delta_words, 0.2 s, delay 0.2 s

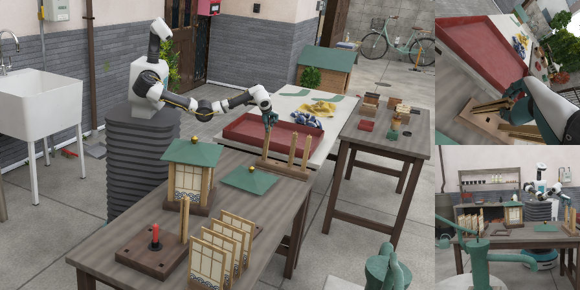R 344 791 2057, 18 98 -6, 42 -2 91, 18, tips 15 30 124, 24 63 125, 6 64 125, -10 40 58, -21 40 53. Base. Camera 1758, 3 40 91, 100 -8 0

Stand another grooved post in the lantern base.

R left 1 up 15 close 14t502518494i499491497m499491496r500497500l500500499 B500500500
